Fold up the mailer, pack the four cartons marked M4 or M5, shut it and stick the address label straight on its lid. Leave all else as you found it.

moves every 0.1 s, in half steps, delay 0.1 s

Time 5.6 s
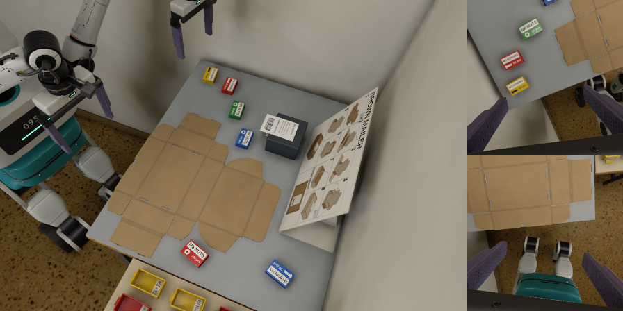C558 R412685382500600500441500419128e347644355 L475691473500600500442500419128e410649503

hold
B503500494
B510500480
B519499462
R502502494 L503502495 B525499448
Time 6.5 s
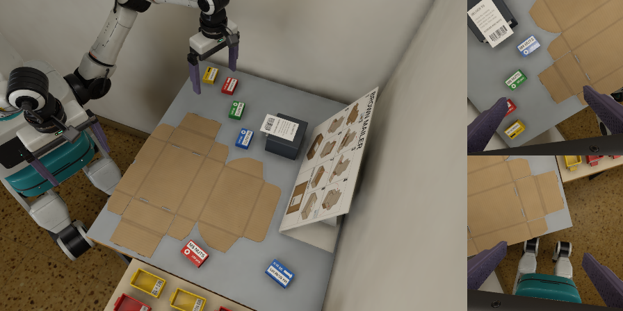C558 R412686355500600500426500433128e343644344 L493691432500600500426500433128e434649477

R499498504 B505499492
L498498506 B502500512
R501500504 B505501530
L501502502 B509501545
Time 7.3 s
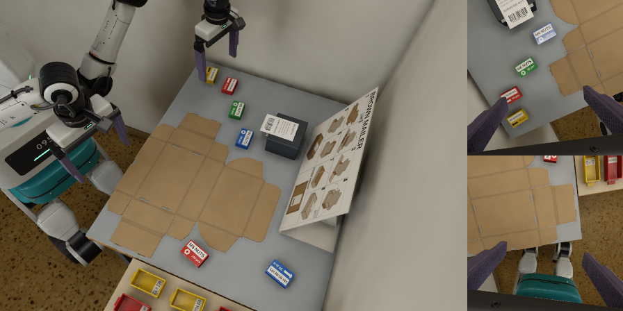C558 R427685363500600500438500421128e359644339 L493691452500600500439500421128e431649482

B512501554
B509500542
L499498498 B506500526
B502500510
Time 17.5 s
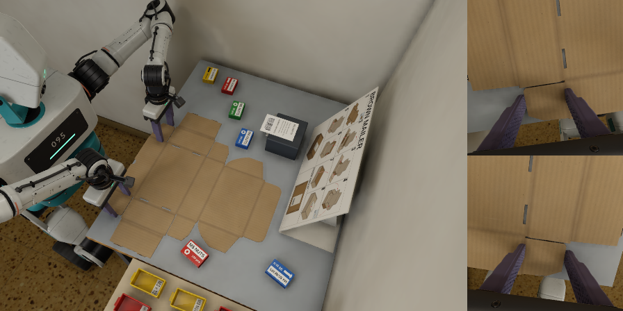C558 R419753361501600503462504407067e373656306 L447753430499600497463496407067e443689508

R504494509 L496496491
R504488509 L496488491
R504480509 L496482491
R505476512 L496478491
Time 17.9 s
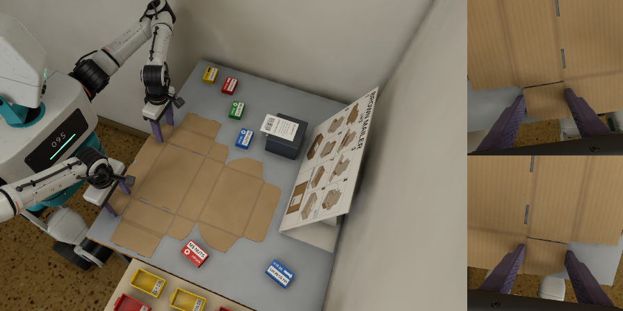C558 R419752362501600503462503407068e373656307 L447752430499600497463496407068e443689507

R507472514 L495474488
R508470517 L493470486
R509468521 L492470481
R508472519 L494474484
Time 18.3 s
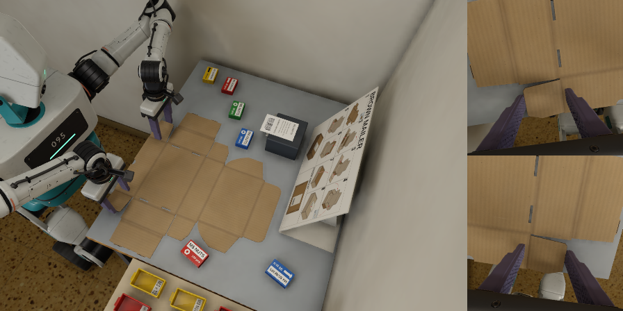C558 R419746363501600503462503407068e372654307 L446746429499600497463497407068e443686506

R499490496507498498500e481498485 L504492507
R489514470507498496500 L514514533493502502500
R487540470507500498500 L511540530493500502500
R493556488 L503556513496500501500
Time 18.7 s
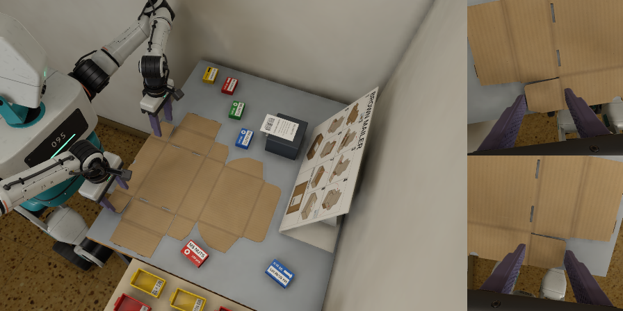C558 R418745360503600506463507407066e368656302 L447745432498600493463493408066e440692510

R503540505498500499500 L498540493502500501500
R508512517494500500500 L494512484505500497500e514468477
R508490517 L494492484
R503480511 L495478488
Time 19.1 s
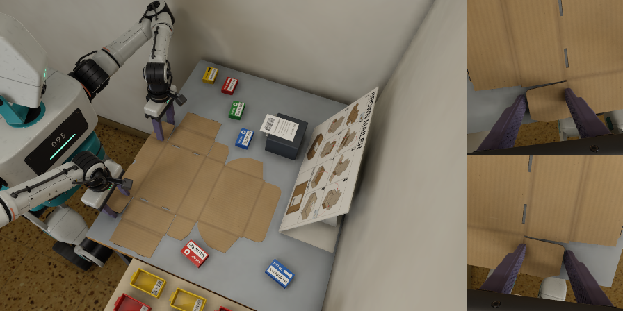C558 R419752361502600505463506407066e372656304 L447752431498600495463494407066e442691509

R505470514 L495468486500500500500
R508464519e498486516 L493464480
R512464526e502486523 L491464473
R514466533e507490522 L488466468498500501500
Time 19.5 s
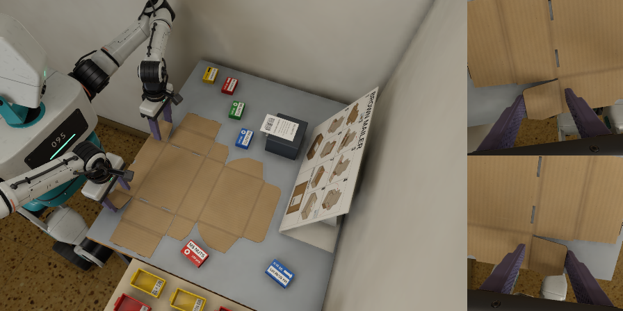C558 R420746364502600504463505407067e372654307 L446746428499600496463496407067e443685505

R515472537507500498500e507496512 L487472463493500504500
R515478539514500495500e504502501 L485478461486500505500
R515488539520500493500e498510483 L485488461479500509500
R517496539528500489500e494518467 L485496461472500511500
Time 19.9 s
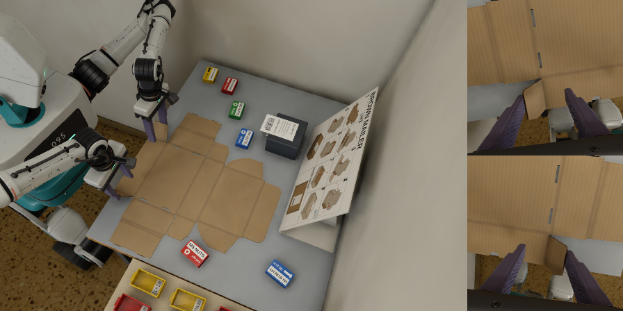C558 R423740371504600509463509408067e373653310 L443740420497600491463491408066e444679501

R516506541530500487500e495524464 L483506461470500513500
R516514541530500489500e500528467 L481514460470500511500
R514516535525500490500 L486518465475500510500
R512518526519500492500 L491518473481500508500
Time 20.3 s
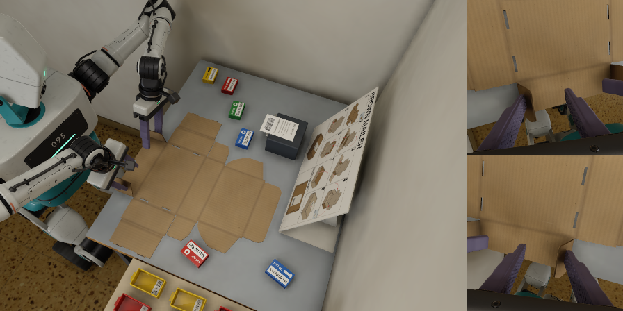C558 R426740380512595529464532412066e373658304 L439740412489595471465468412066e443687506

R507518520511498497500 L491518479491500504500
R506520516 L494520484
R503522511500500500500 L496522491
R502522507 L497520495
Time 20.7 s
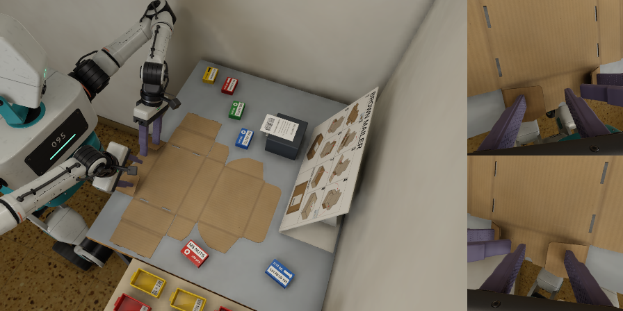C558 R428744385515591538466541415066e375661302 L437745407485592463466460415066e443689507

R501514502 L498514499
hold
hold
R497486487491500504500 L503484511507500498500
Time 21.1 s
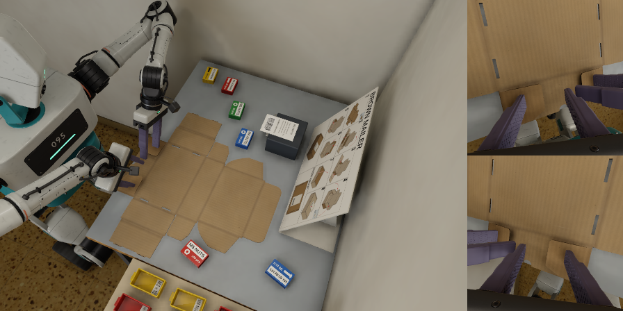C558 R429747386515591538466540415066e376662303 L437747406486592463466460415065e444690506

R492468475484500506500 L510468523516500494500
R486466467482500506500 L514468533519500492500
R483478462484500506500e481476508 L515480537516500494500e494482498
R483484461486500507500 L516486541516500496500e491488504
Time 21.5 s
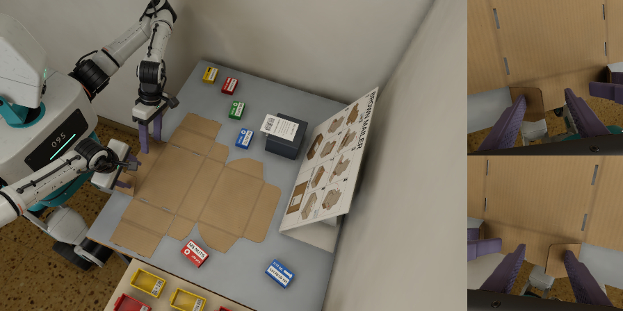C558 R427742381512595528465531412066e374658305 L439742411489595471464470412066e444686505

R488482458486500507500 L519480540514500495500
R499458456488500505500 L529456530512500495500
R518436455489500503500 L544438520512500495500
R547454448491500504500e508496510 L569454506511502497500
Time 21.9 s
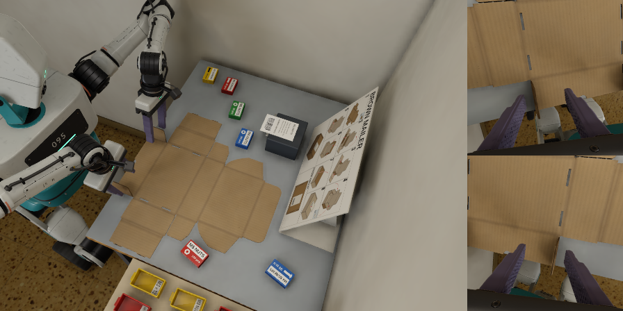C558 R425736372507598519464520409066e370655304 L444736419493598481464480409066e442684505

R573484443491500504500e531510516 L593482491509502496500
R588502438491500504500e545522518 L605502486509500496500
R590508439491500504500e552526522 L608508483509500496500
R588508440489500503500e553528526 L608508483510500494500
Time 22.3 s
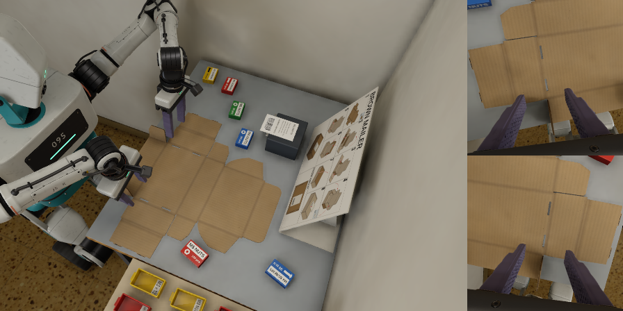C558 R439730359504599512463513408066e375657307 L462730418495599489463487408066e447677497

R588512440489500501500e554532531 L606512482508498494500
R585522442494500500500e551540528 L602524483505498495500
R576536445496500499500e546544520 L592536487
R549552463e531538506 L562552493
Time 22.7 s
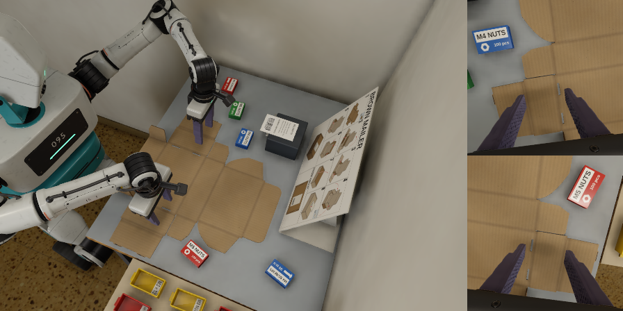C558 R458733346501600506463506407066e388665313 L485733415497600495463494407066e453674484

R522558481e514528493 L531558500
R506538493 L510538503
L502514501
R500500500
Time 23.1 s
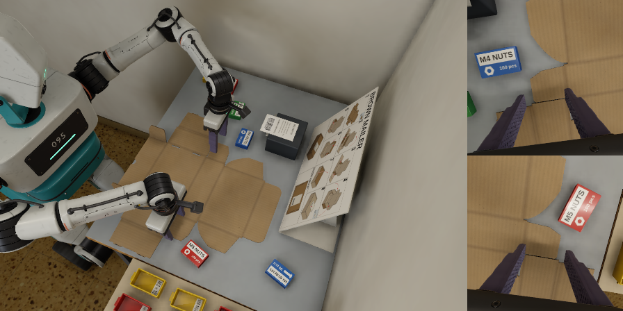C558 R464743341501600505463505407066e392672313 L494743414497600495463495407066e456678481

hold
R502504501 L500504500
R499526502 L501526498500502500500
R499548504500502500500 L499548496
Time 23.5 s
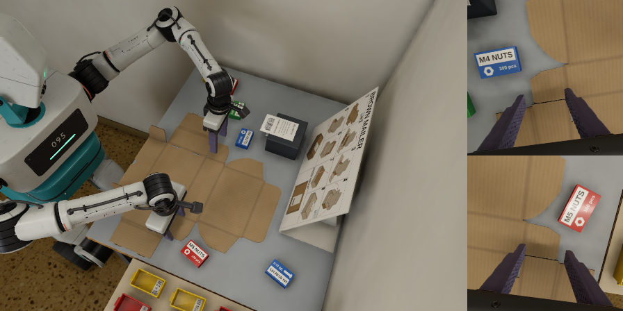C558 R465743341502600505463505407066e392672313 L494743414498600495463495407066e456678482

R501548502 L499546496
R501532502 L499532496
R501514504 L497516495
R502504507 L496506493
